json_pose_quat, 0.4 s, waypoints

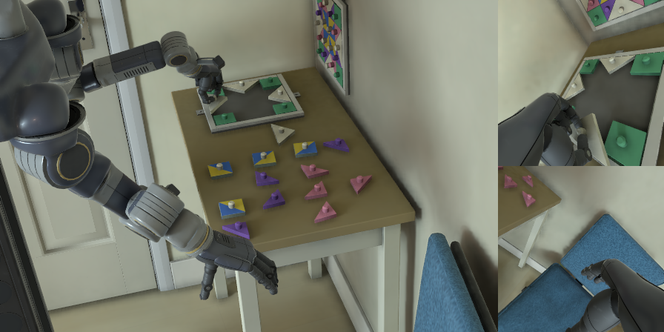R 342 -318 92, 0 0 -100, 100 0 0, 96, tips 15 -12 123, 21 106 124, 4 106 125, -13 107 122, -28 104 102. L 435 489 47, 2 3 -100, -61 -79 -4, 2, tips 18 -34 106, 18 -58 108, 6 -44 68, -10 -41 61, -22 -40 55. Base. Camera 227 -1346 1001, 13 83 -54, 97 -21 -9
{"right": {"position": [0.342, -0.318, 0.092], "rotation": [0.000, -0.707, -0.707, 0.001], "gripper": 0.096, "thumb": [0.015, -0.012, 0.123], "index": [0.021, 0.106, 0.124], "middle": [0.004, 0.106, 0.125], "ring": [-0.013, 0.107, 0.122], "little": [-0.028, 0.104, 0.102]}, "left": {"position": [0.435, 0.489, 0.047], "rotation": [0.017, -0.946, 0.324, -0.006], "gripper": 0.002, "thumb": [0.018, -0.034, 0.106], "index": [0.018, -0.058, 0.108], "middle": [0.006, -0.044, 0.068], "ring": [-0.010, -0.041, 0.061], "little": [-0.022, -0.040, 0.055]}, "base": [0.000, 0.000, 0.000]}

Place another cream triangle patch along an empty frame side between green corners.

{"left": {"position": [0.444, 0.521, 0.032], "rotation": [0.022, -0.947, 0.320, -0.008], "gripper": 0.000, "thumb": [0.018, -0.034, 0.105], "index": [0.019, -0.055, 0.107], "middle": [0.006, -0.044, 0.069], "little": [-0.021, -0.040, 0.056]}}
